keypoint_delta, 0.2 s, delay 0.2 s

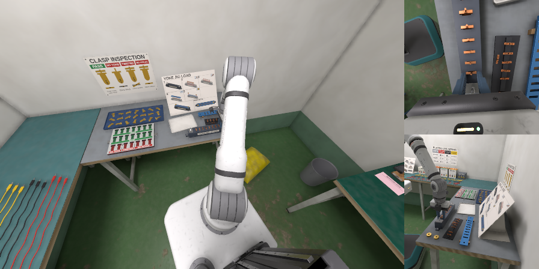R 131 707 675, -8 100 -2, -23 0 97, 25. Camera 766, 0 77 64, 100 0 0

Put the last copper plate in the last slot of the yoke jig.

R491502496518501508520502500
